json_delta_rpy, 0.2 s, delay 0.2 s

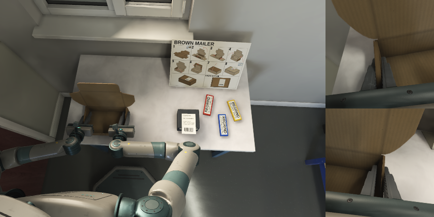R 530 -43 845, 84 1 -54, 1 -100 1, 17. L 527 183 823, 81 2 -58, 0 -100 -4, 10. Base. Camera 178 -262 1969, 33 1 -94, 4 -100 0

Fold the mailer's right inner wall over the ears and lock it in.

{"right": {"rotation": {"roll": -0.1, "pitch": -0.2, "yaw": -0.1}, "grip": 0.05}, "left": {"grip": 0.07}}
